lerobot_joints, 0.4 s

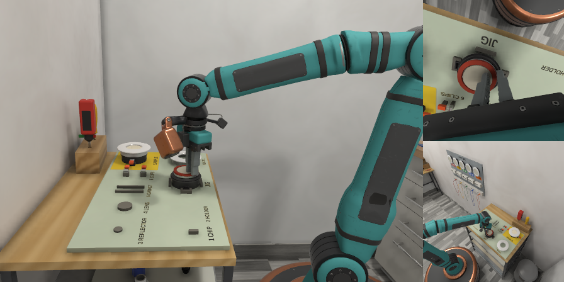R joints 0 -14 123 0 71 -47, 496 1 70, 0 0 -100, -73 68 0, 15. Camera 309 818 418, 16 -94 -30, -98 -18 6
{"j1.pos": -0.2, "j2.pos": -14.0, "j3.pos": 122.7, "j4.pos": -0.2, "j5.pos": 71.3, "j6.pos": -46.5, "grip.pos": 13}

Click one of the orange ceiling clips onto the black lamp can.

{"j1.pos": -0.1, "j2.pos": -13.5, "j3.pos": 121.3, "j4.pos": -0.2, "j5.pos": 72.1, "j6.pos": -48.4, "grip.pos": 22}
